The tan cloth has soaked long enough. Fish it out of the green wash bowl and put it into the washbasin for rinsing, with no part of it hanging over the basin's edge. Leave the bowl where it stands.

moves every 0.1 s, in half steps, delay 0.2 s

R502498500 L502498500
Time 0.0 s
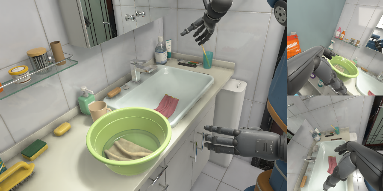C532 R545577490428563529562540567096t517487622i529606624m506607625r482607621e598500511 L549609368467545583594523526096t517513622i529394624m506393625r482393621e652625301

hold
R504500500496504500500
R506506499490508501500
R508512501482512504500e511508513
R508518501476518504500e515510517
R508524497468522503500e518516521
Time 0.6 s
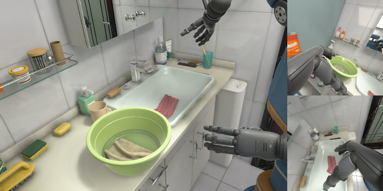C532 R545578490429564529564542564096t517487622i529606624m506607625r482607621e598501512 L549609368467545583594523526096t517513622i529394624m506393625r482393621e652625302

R507530493462528503500e520522526
R507532489454534506500e525528532
R505532484448538506500e527536536
R500532474442542507500e527542536
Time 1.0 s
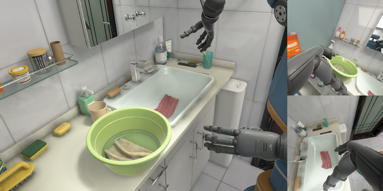C532 R546584490432569525572556541096t517487622i529606623m506607625r482607621e602505517 L549610368467545583594523526096t517513622i529394624m506393625r482393621e652625302

R493532464436548507500e525550536
R484526455430552508500e527556538
R476518448424556506500e525564536
R465510445420560505500e521572532
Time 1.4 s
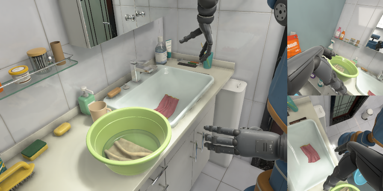C532 R546592484435574516574567488096t517487622i529606623m506607625r482607621e608514525 L549610368467545583594523526096t517513622i529394624m506393625r482393621e652625302

R453500442418562503500e514580529
R441488443414564499500
R429480446409566496500
R418474453407568492500
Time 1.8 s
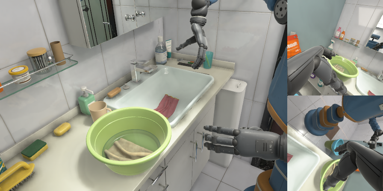C532 R538595472436577499550541424096t517487622i529606623m506607625r482607621e613529532 L549610368467545583594523526096t517513622i529394624m506393625r482393621e652625302

R410472461406568486500
R405474470406566482500e473596494
R402480476408564478500
R392486479403564470500
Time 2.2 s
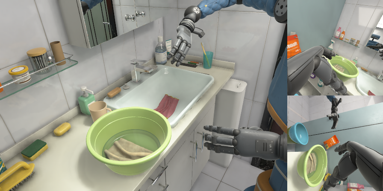C532 R520590461436574479502474403096t517487622i529606623m506607625r482607621e611549534 L549609368467545583594523526096t517513622i529394624m506393625r482393621e652624302

R398504479409558466500
R404518476417554463500
R411530467424552458500e434562449
R420544457430548456500e429554442
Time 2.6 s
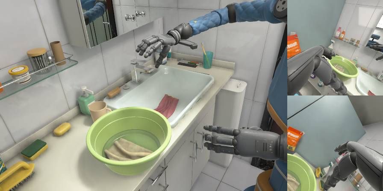C532 R497589456438567459453426451096t517487622i529606623m506607625r482607621e602568529 L549610368467545583594523526096t517513622i529394624m506393625r482393621e652625302

R431556448438546455500e428544436
R441558439446542454500e426532430
R454560430456540454500e426520426
R468558424464538455500e427508424
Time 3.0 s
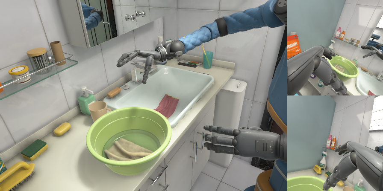C532 R479598447442561446423438514096t517487622i529606623m506607625r482607621e587580517 L549610368467545583594523526096t517513622i529394624m506393625r482393621e652625302

R479554423472536458500e431498424
R490548429481534461500e437490423
R500540434489532465500e443484424
R507532441495530468500e450478426
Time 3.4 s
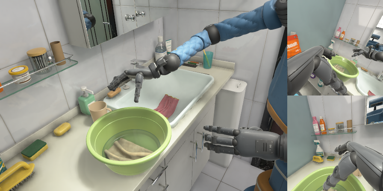C532 R470612431447564444417476551096t517487622i529606623m506607625r482607621e571582501 L549610368467545583594523526096t517513622i529394624m506393625r482393621e652625302

R514524449500528472500e456474431
R516514456502526478500e460472435
R517508464506524481500e467472439
R518502472509524485500e473472442
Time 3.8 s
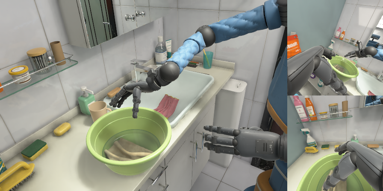C532 R471621418452573452429499570096t517487622i529606623m506607625r482607621e560578485 L549609368467545583594523526096t517513622i529394624m506393625r482393621e652624302

R516496481509522487500e477472446
R515494487507518491500e482474455
R515492489507514493500e487478463
R513492493508512495500e492484471
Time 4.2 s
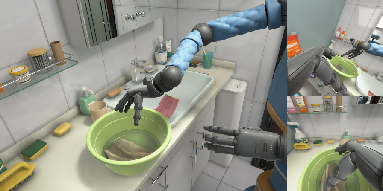C532 R475622412453581465443503582096t517487622i529606623m506607625r482607621e554571473 L549609367467545583594523526096t517513622i529394624m506393625r482393621e652625302

R510490495506510498500e494488474
R508494497504506498500e497494484
Re497494490
R502496502500502500500
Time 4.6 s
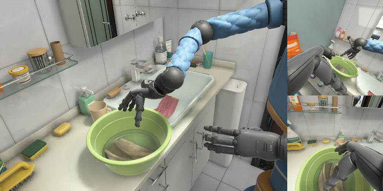C532 R477621411453584474452500588096t517487622i529606623m506607625r482607621e552567466 L549609367467545583594523526096t517513622i529394624m506393625r482393621e653624302

R502496502
R504498500500500500500
hold
hold
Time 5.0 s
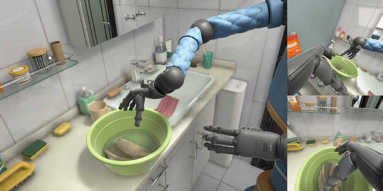C532 R477621411453585475453500588096t517487622i529606623m506607625r482607621e552567466 L549609367467545583594523526096t517513622i529394624m506393625r482393621e653624302

hold
R502494502
R504494502
hold
hold
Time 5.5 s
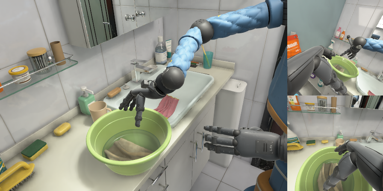C532 R477621411453585475453500588096t517487622i529606623m506607625r482607621e552566466 L549610367467545583594523526096t517513622i529394624m506393625r482393621e653624302

hold
R502504502e504524500 L502502500e498508500
R502516500e508562499 L502514500e498520504
R502530500e512590499 L502530500e499536508
R502542500500500500500e514602495 L502542502e501544508
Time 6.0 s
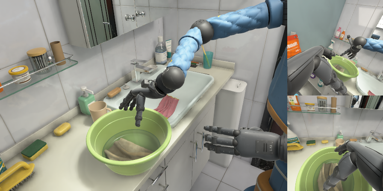C532 R477621411453585475452500588096t517487622i529606623m506607625r482607621e552568466 L549610367467545583594523526096t517513622i529394624m506393625r482393621e653625302

R502550502e517604491 L502550502e502546506
R502548502e515594491 L502548500e502544506
R502544500e511582489 L502544500e500542504
R502538500e509574489 L502538502e498542504
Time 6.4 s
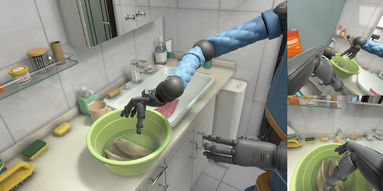C532 R477631411454585475452500588096t517487622i529606623m506607625r482607621e555590465 L549619367467545583594523526096t517513622i529394624m506393625r482393621e653634303

R502536500e509570489 L502536502e496542504
R502536500e509572487 L502538500e498542502
R502536500e511574485 L502536500e498542502
R502536500e511574483 L502534500e496542504
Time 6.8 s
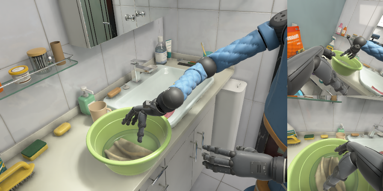C532 R477640411454585475452500588096t517487622i529606623m506607625r482607621e558607464 L549629367467545583594523526096t517513622i529394624m506393625r482393621e654643304

R502532500e514576479 L502534500e496542504
R502524500e514576475 L502528502e494542504
R502512502e516560473 L504512502e495530506
Re514532477
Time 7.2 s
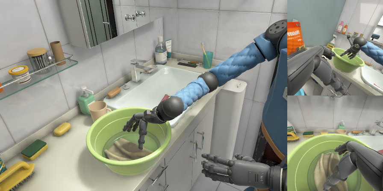C532 R477649411454585475452500588096t517487622i529606623m506607625r482607621e560623460 L549638367467545583594523526096t517513622i529394624m506393625r482393621e654652305

hold
hold
hold
hold
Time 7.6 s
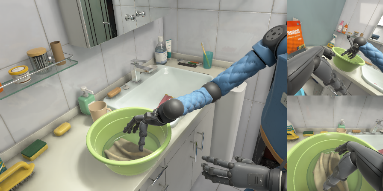C532 R477650411454585475452500588096t517487622i529606623m506607625r482607621e563632456 L549639367466545583594523526096t517513622i529394624m506393625r482393621e654656306

R498518498502500498500t500504501i500496501m500495500r500495500
R492538499503500494500
R490548497505500492500i500496501m500495500r500495500
R488552497505500492500t500506501i499494500m500495500r500495500
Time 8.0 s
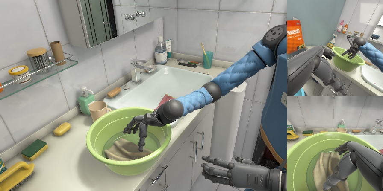C532 R477652411454585475453500588096t517488622i529605624m506606625r482605621e563632456 L549639367467545583594523526096t517513622i529394624m506393625r482393621e654656306

R488554497505500492500t500508501m500495500r500495500
R488552497503500492500i500495500m500495500r500495500
R490542499503500494500t500504500i500495500m500495500r500495500
R494530499504500496500t500503500i499495500m500495500r500495500
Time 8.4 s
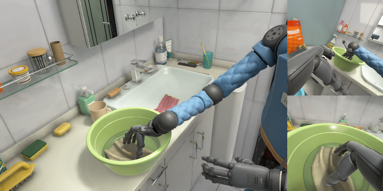C532 R474664410460589479453500588085t517496624i528597625m506599625r483598621e563632451 L549639367467545583594523526096t517513622i529394624m506393625r482393621e654656306

R498516500t500503500i500495500m500495500r500495500
Rt500504500i500495500m500495500r500495500
Ri500495500m500495500r501495500
Rt500503500i500495500m500495500r501494500
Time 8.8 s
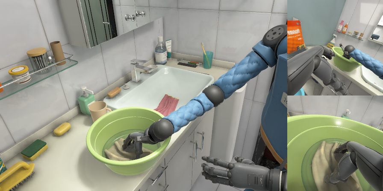C532 R472672410464591481453499588074t517501624i528591625m506593625r483593621e563630447 L549639367467545583594523526096t517513622i529394624m506393625r482393621e654656306

R504502500498500498500t499504500i500495500m500495500
Ri500495500m500495500r501494501
R504502500t500503500i500495500m500495500r501494501
Rt500503500i500495500m500495500
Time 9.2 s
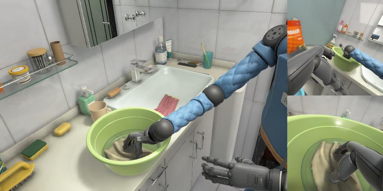C532 R472672410464591481452499588064t517505624i527585625m506586625r484590620e562630447 L549639367467545583594523526096t517513622i529394624m506393625r482393621e654656306

Rt500503500i500495500m500495500
Rt500503500i500495500m500495500r500495500
Rt500504500i500495500m500495500
R504504500t500504500i500495500m500495500
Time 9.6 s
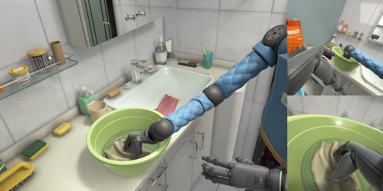C532 R472672410464591481452499588053t517509624i526578625m506579625r484587621e562630447 L549639367467545583594523526096t517513622i529394624m506393625r482393621e654656306

Rt500504500i500495500m500495500r500495500
Rt500504500i500495500m500495500
Rt500504500i500495500m500495500r500495500
R504504500t500505500i500495500m500495500r500495500
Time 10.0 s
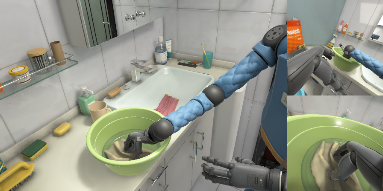C532 R472672410464591481452499588044t517513624i526572625m506574625r484585621e562630447 L549639367467545583594523526096t517513622i529394624m506393625r482393621e654656306

Rt500505500i500495500m500495500r500495500
Rt500505500i500495500m500495500r500495500
Rt500505500i500495500m500495500r500495500
Rt500505500i500495500m500495500r500495501
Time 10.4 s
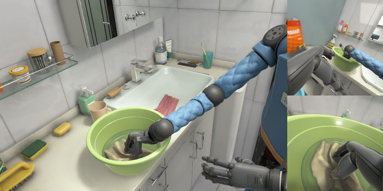C532 R472672410464591481452499588032t517518624i525566625m506567625r484583621e562630447 L549639367467545583594523526096t517513622i529394623m506393625r482393621e654656306

R504504500t500506500i499495500m500495500r500495501
Rt500506500i499495500m500495500
Rt500506500i499494500m500495500r500495500
Rt500505500i499494500m500495500r500495500
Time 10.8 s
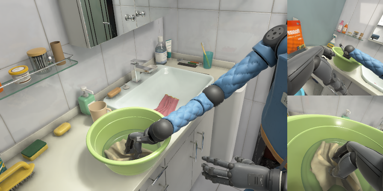C532 R472672410464591481452499588020t517524624i525560625m506561625r484580621e562630447 L549639367467545583594523526096t517513622i529394624m506393625r482393621e654656306

R506506499t500506500i499494500m500495500r500495500
Rt500506500i499493499m500495500r500495500
Rt500506500i499494499m500495500r500495500
R504506500t500506500m500494500r500495500
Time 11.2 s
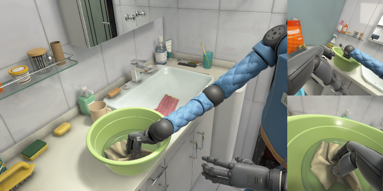C532 R472672410464591481452499588007t517530624i524554625m506555625r485577621e562630447 L549639367467545583594523526096t517513622i529394624m506393625r482393621e654656306

Rt500508499r500495500
Rt501511497i499494498m500497498r500499500
Rt503525491i499486494m500493496r500497500
R504504500t505537483i498479490m500489493r500496499
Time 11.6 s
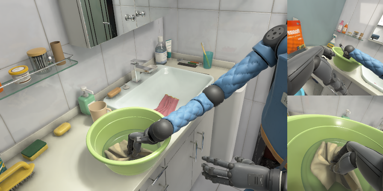C532 R472672410464591482452499588001t516532625i524550625m506550626r485574621e562630447 L549639367467545583594523526096t517513622i529394624m506393625r482393621e654656306

R506486501496500502500t505539481i498477489m500487493
R506462501494500504500r500496499
R502434504495500506500r500497500e492492523
R502418504493498509500e488486525
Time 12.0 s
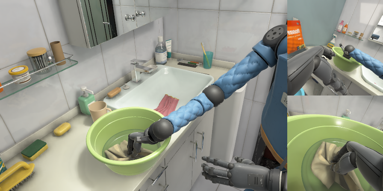C532 R472671409464591481452500588000t516535624i524550625m506550625r485571620e563631447 L549640367467545583594523526096t517513622i529394624m506393625r482393621e654656306

R503410508493496511500r500497500e490488527
R503404508491494511500r500497500e490490527
R503398510491494513500e488488527
R503396512491492515500r500498500e488484527
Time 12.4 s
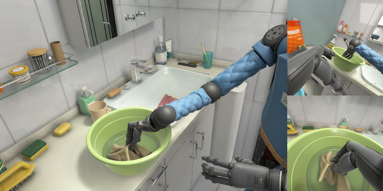C532 R472655410458588476451501587000t516535624i524550625m506550625r486568620e561629453 L549639367467545583594523526096t517513622i529394624m506393625r482393621e654656306

R503396512489492515500r500497500e488480525
R503396512489492515500e488478521
R503396510491492515500r500498500e486476519
R503398510491492515500r500498500e485474515
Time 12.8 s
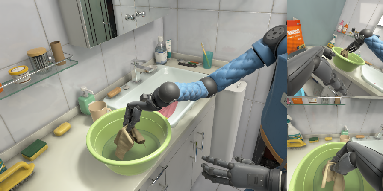C532 R473632412451581467446502584000t516535624i524550625m506550625r486565620e559626459 L549639367467545583594523526096t517513622i529394624m506393625r482393621e654656306

R503400510489492515500r500498500e485474513
R503406510491492515500r500498500e487474511
R503422508493494511500r500498500e489476507
R502442506495496508500r500498500
